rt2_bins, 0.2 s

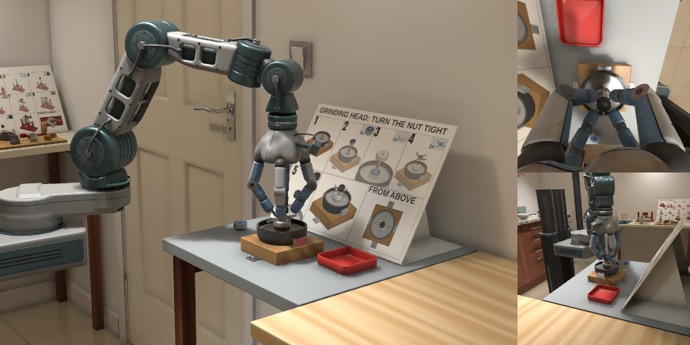R 465 -386 103, 0 0 -100, -78 63 0, 34, tips 0 -26 157, 27 0 157, 0 27 157, -26 0 157. Base. Camera -410 -1645 523, 53 82 -22, 84 -54 0

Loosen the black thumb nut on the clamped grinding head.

0 128 128 127 128 128 126 201 128 128 128 128 128 128 128 128 128 128 128 128 128 128 128
